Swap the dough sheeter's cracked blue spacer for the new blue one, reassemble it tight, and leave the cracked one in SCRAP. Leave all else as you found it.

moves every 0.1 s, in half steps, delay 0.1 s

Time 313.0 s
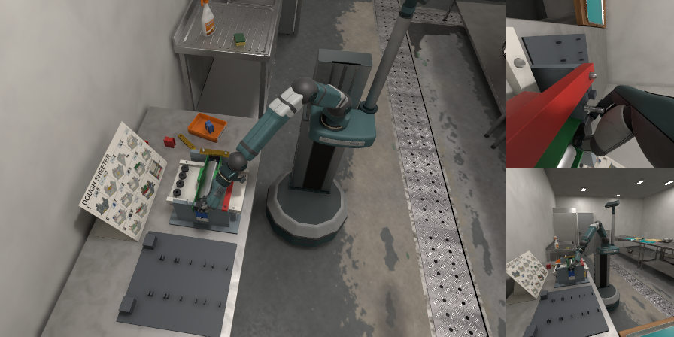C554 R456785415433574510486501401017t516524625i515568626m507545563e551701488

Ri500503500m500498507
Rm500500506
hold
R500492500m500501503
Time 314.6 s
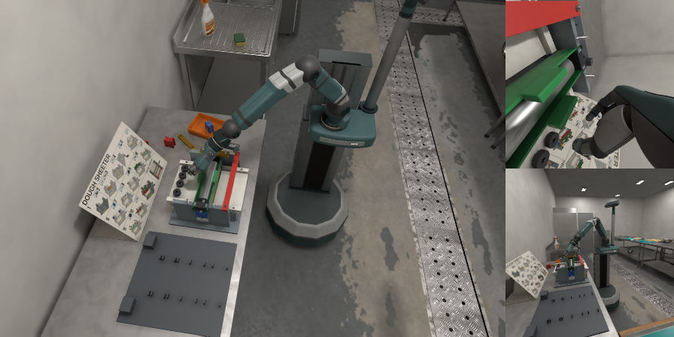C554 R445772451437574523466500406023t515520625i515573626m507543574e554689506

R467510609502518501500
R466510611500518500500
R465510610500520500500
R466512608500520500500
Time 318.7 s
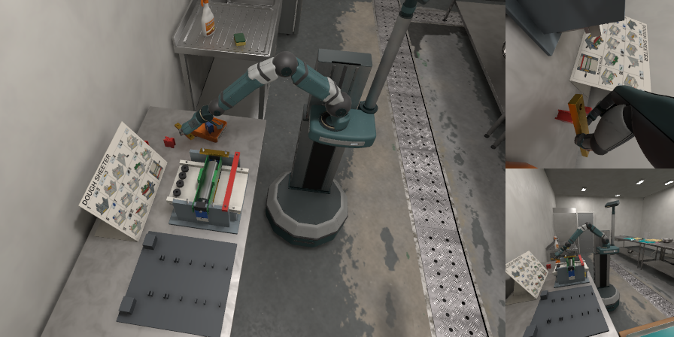C554 R423794524452574547430500429010t516528624i517562626m507544564e536701527

R519414438502488501500
R523426426500488500500
R526436416500486500500
R530450409501484498500
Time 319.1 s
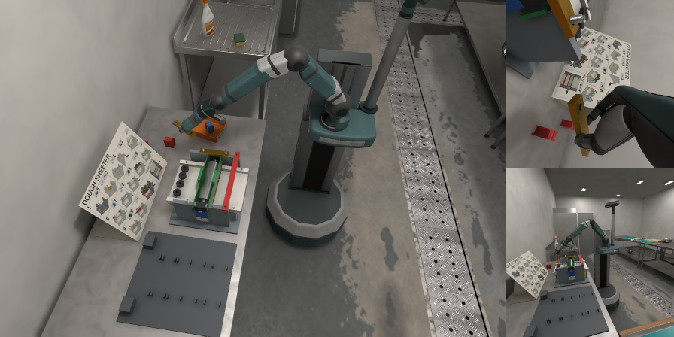C554 R428777510448574543436500423010t516528624i517562626m507545563e545692523

R531460403501484498500
R531472399500482500500
R532480397500482500500
R532486395500482500500
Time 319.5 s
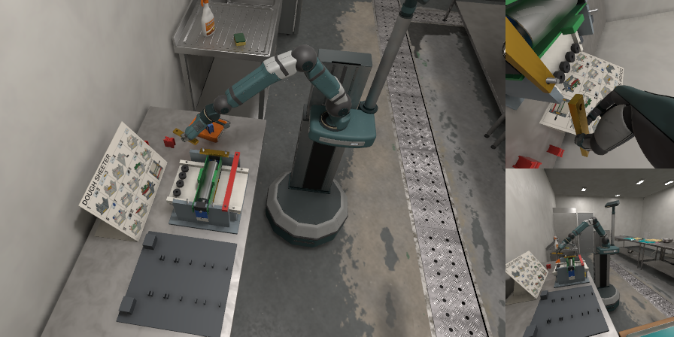C554 R433770492444574538445501416010t516528624i517562626m507545563e552688518

R532488395500482500500
R533492393500482500500
R532492395500482500500
R532492395500482500500
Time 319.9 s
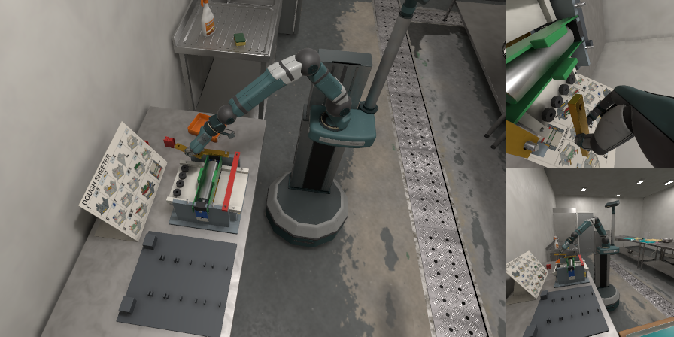C554 R440768468439574529458501409010t516528624i517562626m507545563e554687512

R534490396500482500500
R535492394500482500500
R533492393500482500500
R532492395499482502500
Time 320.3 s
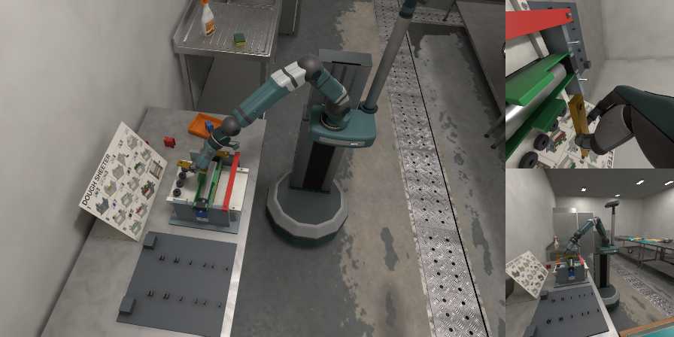C554 R446766446436574521470502405010t516528624i517562626m507545563e556688505

R534490396499482502500
R533492398500484500500
R531492403500484500500
R526502421500488500500
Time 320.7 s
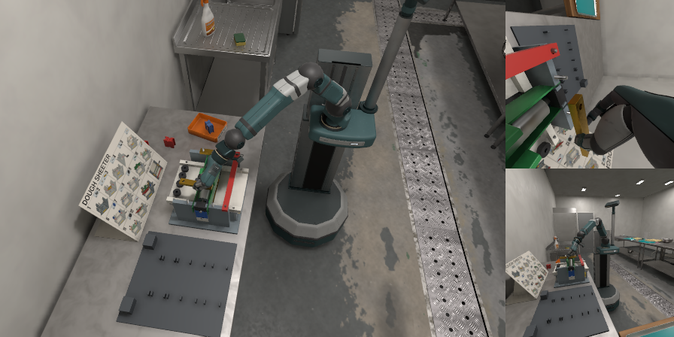C554 R452765427433573514481502402010t516528624i517562626m507545563e556692497

R520510445500492500500
R513526471500496500500
R506534489
R502526496
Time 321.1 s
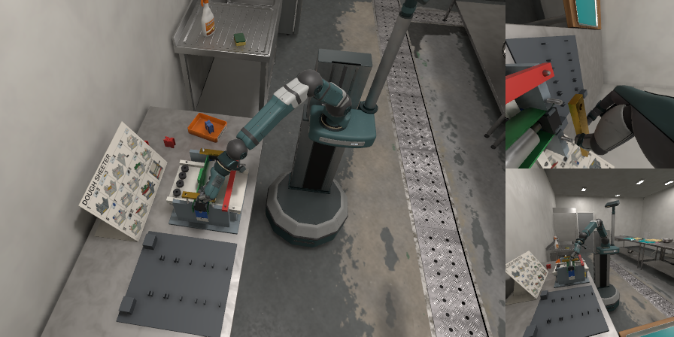C554 R456767415433573510487502401010t516528624i517562626m507545563e555695492

hold
hold
hold
R502502501497502501500
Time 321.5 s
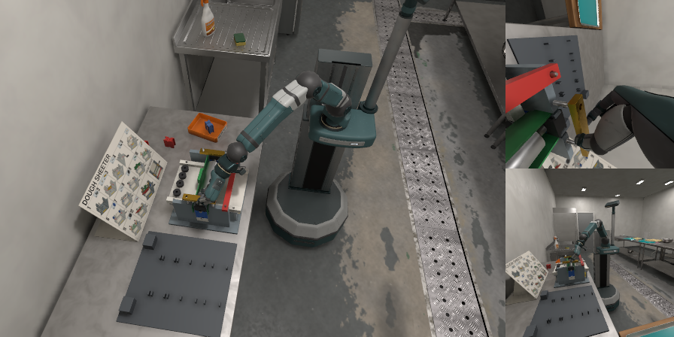C554 R456771414433573510487502401010t516528624i517562626m507545563e555697491

R502506501495502502500
R502508501495502502500
R499508502
R499512502
